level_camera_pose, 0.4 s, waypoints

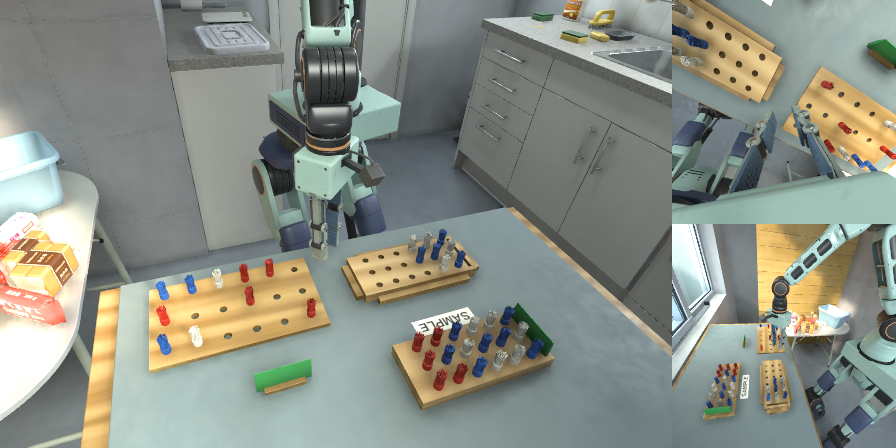R -1 458 522, 1 100 0, -44 0 -90, 30. Base. Camera 563, 2 63 78, 100 -4 0
R500614381501600500456500410030 B500500500

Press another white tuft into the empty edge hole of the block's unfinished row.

R461615374500600499456500410030
